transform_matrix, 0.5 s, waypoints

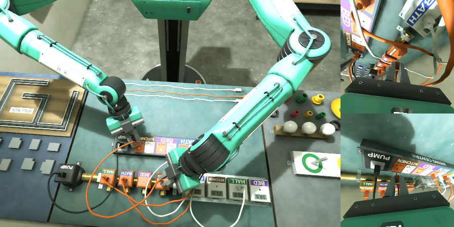R 655 -91 79, 50 28 -82, -50 87 0, 12. L 780 23 115, 24 -53 -82, 91 41 0, 12. Base. Camera 858 50 747, -44 -3 -90, -7 100 0
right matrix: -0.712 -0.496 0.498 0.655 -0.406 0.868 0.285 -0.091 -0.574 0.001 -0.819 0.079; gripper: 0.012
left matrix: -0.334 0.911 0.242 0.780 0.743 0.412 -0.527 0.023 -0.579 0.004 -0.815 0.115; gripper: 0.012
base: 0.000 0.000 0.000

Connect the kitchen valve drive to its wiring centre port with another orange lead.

right matrix: -0.712 -0.496 0.498 0.655 -0.406 0.869 0.284 -0.091 -0.573 0.000 -0.819 0.076; gripper: 0.000
left matrix: -0.334 0.911 0.242 0.780 0.744 0.413 -0.526 0.023 -0.579 0.004 -0.815 0.111; gripper: 0.000
